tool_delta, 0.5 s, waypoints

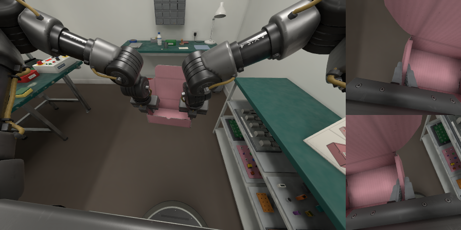R 89 391 389, 8 91 42, 98 0 -17, 8. L -108 396 423, 7 91 42, 98 0 -17, 8. Base. Head 6 46. Camera 485, 0 71 70, 100 0 0

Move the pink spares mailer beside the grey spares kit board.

R501500501500500500492 L500500501500500500492 B432500498
